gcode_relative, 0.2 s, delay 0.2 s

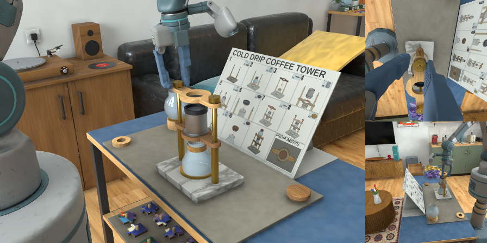R 508 171 258, 9 -2 -100, 97 -21 9, 35. Base. Camera 44 -644 542, 45 80 -39, 86 -50 -4

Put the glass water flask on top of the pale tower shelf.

G91 G1 X14.7 Y15.0 Z12.9 A0.0 B0.6 C-2.0 S68.2
